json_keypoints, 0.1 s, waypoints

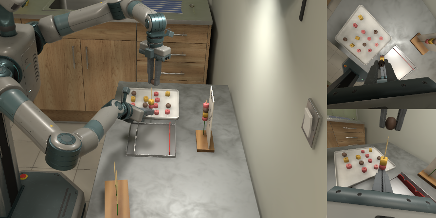R 635 -29 61, 54 72 -43, 80 -60 0, 2. L 646 -13 203, -1 0 -100, 80 -60 -1, 23. Base. Camera 695 -1573 1005, 0 86 -51, 100 2 3
{"right": {"points": [569.4, -114.9, 112.9, 626.1, -22.3, 60.6, 643.3, -35.4, 60.7]}, "left": {"points": [647.9, -13.1, 323.4, 663.7, -25.9, 203.2, 629.3, -0.1, 203.7]}, "base": [0.0, 0.0, 0.000]}

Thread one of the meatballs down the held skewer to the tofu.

{"right": {"points": [570.5, -114.9, 111.4, 627.7, -23.1, 58.4, 643.8, -35.4, 58.4]}, "left": {"points": [647.4, -12.6, 323.1, 663.6, -25.3, 203.1, 630.2, -0.9, 203.2]}, "base": [0.4, 0.5, 0.000]}
